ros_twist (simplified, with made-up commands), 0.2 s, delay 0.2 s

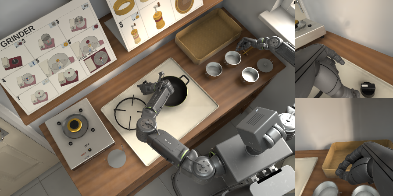R 572 -343 222, 3 75 -66, 100 -4 0, 0, tips 8 39 103, 18 37 103, 5 37 58, -8 35 51, -18 34 47. L 659 192 96, 50 -14 -85, -28 -96 -1, 40, tips 13 -3 105, 13 -75 106, 5 -36 62, -8 -34 55, -18 -33 50. Base. Camera 3 487 1629, 35 -16 -92, -44 -90 -1

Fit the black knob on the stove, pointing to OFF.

right_twist: {linear: {x: -0.005, y: -0.004, z: -0.003}, angular: {x: -0.01, y: -0.01, z: 0.06}}
right_gripper: {position: 0.000}
right_thumb: {thumb_x: 0.000, thumb_y: 0.000, thumb_z: 0.000}
right_index: {index_x: 0.000, index_y: 0.000, index_z: 0.000}
right_middle: {middle_x: 0.000, middle_y: 0.000, middle_z: 0.000}
right_ring: {ring_x: 0.000, ring_y: 0.000, ring_z: 0.000}
right_little: {little_x: 0.000, little_y: 0.000, little_z: 0.000}
left_twist: {linear: {x: 0.001, y: -0.001, z: -0.008}, angular: {x: 0.00, y: 0.00, z: 0.00}}
left_gripper: {position: 0.040}
left_thumb: {thumb_x: 0.000, thumb_y: 0.000, thumb_z: 0.000}
left_index: {index_x: 0.000, index_y: 0.000, index_z: 0.000}
left_middle: {middle_x: 0.000, middle_y: 0.000, middle_z: 0.000}
left_ring: {ring_x: 0.000, ring_y: 0.000, ring_z: 0.000}
left_little: {little_x: 0.000, little_y: 0.000, little_z: 0.000}
cmd_vel: {linear: {x: 0.000, y: 0.000}, angular: {z: 0.00}}
